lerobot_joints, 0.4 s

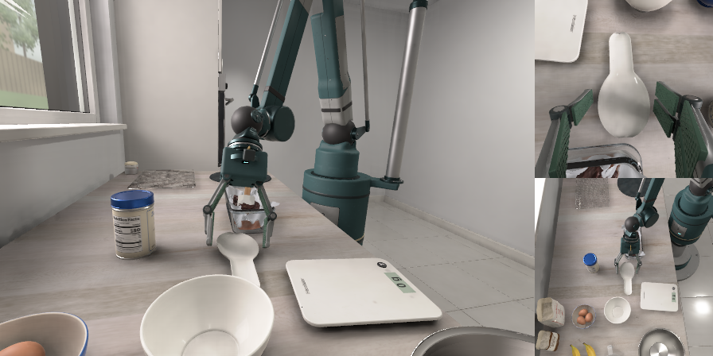R joints 11 24 160 23 67 122, 688 -18 33, 45 28 -85, 65 -76 9, 114. Torso joints 75. Camera 1105 298 288, -84 -50 -21, -52 85 5
{"j1.pos": 11.2, "j2.pos": 24.3, "j3.pos": 160.0, "j4.pos": 23.3, "j5.pos": 67.1, "j6.pos": 122.0, "grip.pos": 69, "t1.pos": 75.3}

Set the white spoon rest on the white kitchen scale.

{"j1.pos": 11.1, "j2.pos": 24.2, "j3.pos": 159.8, "j4.pos": 23.1, "j5.pos": 67.4, "j6.pos": 122.1, "grip.pos": 45, "t1.pos": 75.3}
